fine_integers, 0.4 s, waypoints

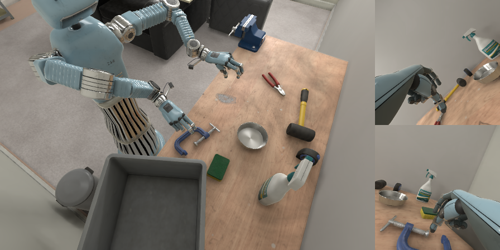R 541 105 115, 41 22 -88, 90 -22 37, 36, tips 16 62 127, 25 115 127, 6 115 127, -10 63 72, -21 61 63. L 519 455 177, 50 22 -84, -83 -15 -53, 60, tips 16 -51 128, 26 -128 127, 6 -128 127, -9 -63 71, -21 -61 62. Camera 840 -212 867, -35 37 -86, 73 69 -1
54084,10539,11533,22695,18991,7240,3583,1635,6240,12740,2547,11478,12721,634,11467,12677,-980,6269,7176,-2074,6084,6262,51909,45451,17725,-20264,16368,-3505,6035,1599,-5096,12775,2586,-12768,12719,633,-12794,12716,-918,-6334,7142,-2050,-6059,6226

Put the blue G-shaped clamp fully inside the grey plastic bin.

59549,12130,5204,23782,20326,968,3204,1639,6383,12611,2547,11478,12723,732,11385,12707,-962,6376,7148,-1974,6084,6262,51946,45460,17676,-20262,16371,-3504,6019,1598,-5027,12776,2591,-12796,12748,640,-12817,12719,-936,-6360,7065,-2001,-6091,6203
